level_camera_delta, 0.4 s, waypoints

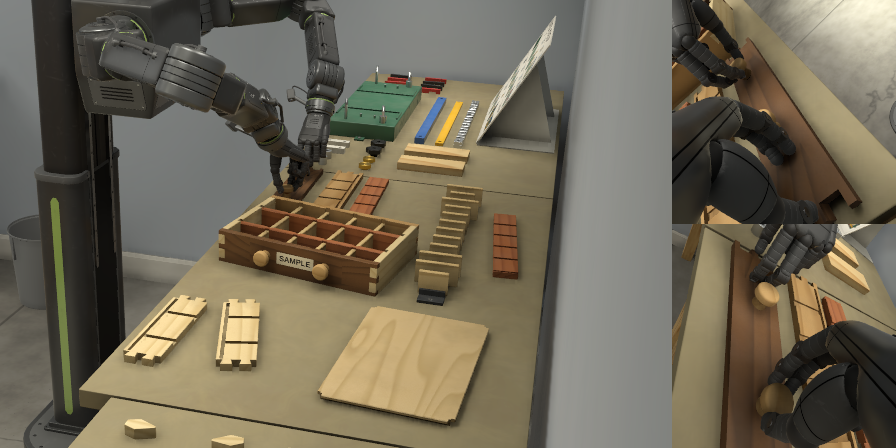R -75 683 1882, -1 100 -1, 71 2 70, 19, tips 10 25 104, 20 55 105, 5 57 105, -9 35 47, -18 35 43. L -34 695 2048, 2 100 6, 23 -6 97, 39, tips 13 -13 105, 20 -65 105, 6 -65 105, -8 -34 55, -18 -32 50. Base. Camera 720, 2 38 93, 100 -4 0

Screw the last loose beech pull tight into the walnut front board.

R502501503501585499485t506525490i498485495m499487495r500500500l500500500 L501506502502500499498t500500500i500504500m501498500r500500500l500500500
